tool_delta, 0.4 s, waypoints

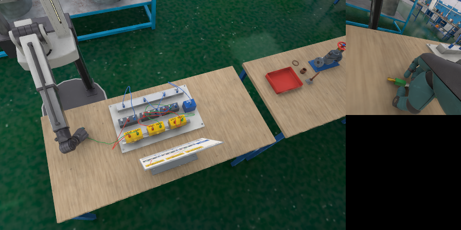R -484 1472 525, -17 98 11, 40 -3 92, 9, tips 17 28 104, 18 68 105, 6 36 87, -8 32 79, -18 32 70. Base. Camera 2276, 8 90 43, 100 -9 0

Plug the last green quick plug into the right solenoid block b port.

R499499509500500500499t500501501i500498500m500500499r500500500l500500500 B500500500
